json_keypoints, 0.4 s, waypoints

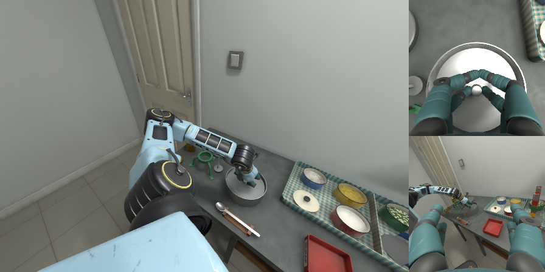R 360 -198 1148, 34 93 -15, 89 -37 -26, 112, tips 19 -66 131, 19 66 131, -19 66 131, -19 -66 131. L 427 359 872, 41 14 -90, 34 -94 1, 0, tips 19 9 127, 19 -2 124, -19 -16 130, -19 15 130. Base. Head 66 36. Camera 87 80 1400, 32 74 -59, 92 -40 0
{"right": {"points": [318.5, -309.8, 1165.3, 301.0, -174.1, 1164.9, 418.4, -222.9, 1130.6], "thumb": [18.6, -65.9, 131.1], "index": [18.6, 65.7, 131.2], "middle": [-18.6, 65.7, 131.2], "ring": [-18.6, -65.7, 131.2]}, "left": {"points": [377.4, 342.3, 980.6, 430.0, 349.7, 872.5, 423.2, 368.5, 872.3], "thumb": [18.6, 8.7, 126.6], "index": [18.6, -2.2, 124.2], "middle": [-18.6, -16.0, 130.2], "ring": [-18.6, 15.2, 130.2]}, "base": [0.0, 0.0, 0.000], "head": [1.157, 0.632]}

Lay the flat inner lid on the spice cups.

{"right": {"points": [318.6, -309.8, 1165.4, 301.1, -174.0, 1164.8, 418.6, -222.9, 1130.7]}, "left": {"points": [377.3, 342.3, 980.6, 436.0, 332.4, 872.6, 416.9, 385.6, 872.2], "thumb": [18.6, 26.9, 131.4], "index": [18.6, -25.8, 130.9], "middle": [-18.6, -25.1, 131.4], "ring": [-18.6, 23.8, 131.2]}, "head": [1.156, 0.632]}
